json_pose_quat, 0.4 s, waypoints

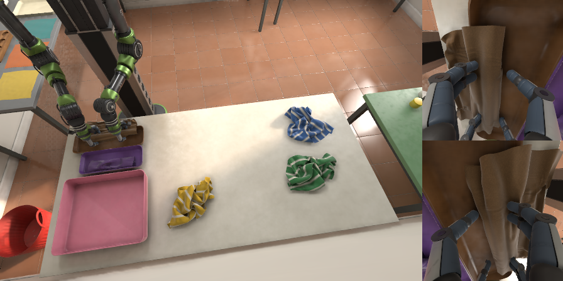R 419 -71 33, -20 0 -98, -98 -1 20, 50, tips 0 -34 146, 12 33 147, -12 33 146. L 413 89 38, -22 0 -98, 98 0 -22, 51, tips 0 34 145, 12 -33 146, -12 -35 146. Base. Camera 1034 533 1057, -44 5 -90, 14 99 -1
{"right": {"position": [0.419, -0.071, 0.033], "rotation": [0.072, 0.706, -0.701, -0.072], "gripper": 0.050, "thumb": [0.000, -0.034, 0.146], "index": [0.012, 0.033, 0.147], "middle": [-0.012, 0.033, 0.146]}, "left": {"position": [0.413, 0.089, 0.038], "rotation": [0.075, -0.704, -0.702, 0.079], "gripper": 0.051, "thumb": [0.000, 0.034, 0.145], "index": [0.012, -0.033, 0.146], "middle": [-0.012, -0.035, 0.146]}, "base": [0.000, 0.000, 0.000]}

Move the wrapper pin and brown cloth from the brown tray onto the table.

{"right": {"position": [0.418, -0.071, 0.032], "rotation": [0.089, 0.702, -0.701, -0.091], "gripper": 0.041, "thumb": [0.000, -0.028, 0.145], "index": [0.012, 0.029, 0.147], "middle": [-0.012, 0.028, 0.146]}, "left": {"position": [0.409, 0.089, 0.030], "rotation": [0.089, -0.699, -0.704, 0.089], "gripper": 0.034, "thumb": [0.000, 0.021, 0.142], "index": [0.012, -0.023, 0.145], "middle": [-0.012, -0.026, 0.145]}}
